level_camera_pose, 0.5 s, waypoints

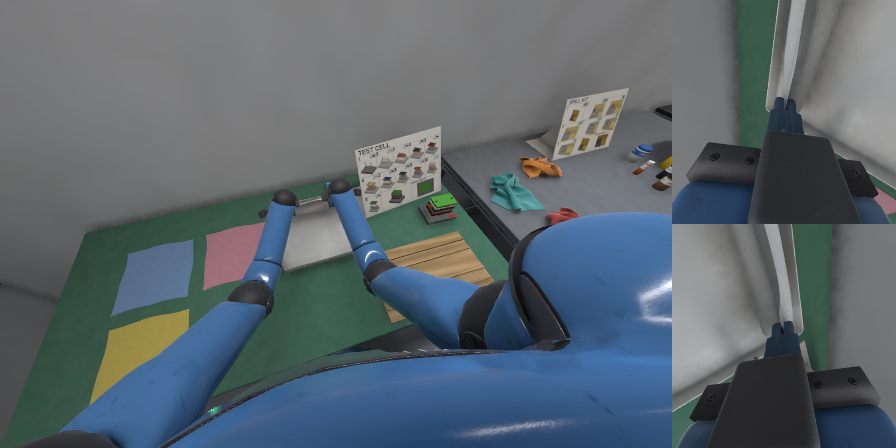R -27 714 644, -17 82 55, -25 -57 78, 3. L -200 713 592, -17 82 55, 25 57 -78, 2. Base. Head -17 54. Camera 1613, 0 81 58, 100 0 0
R493679411483582555475443578003 L450678398483582555525557422002 B500500500 E500500

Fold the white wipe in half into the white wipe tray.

R495684405483582554476443578005 L452684392483582554525557422005 E495500
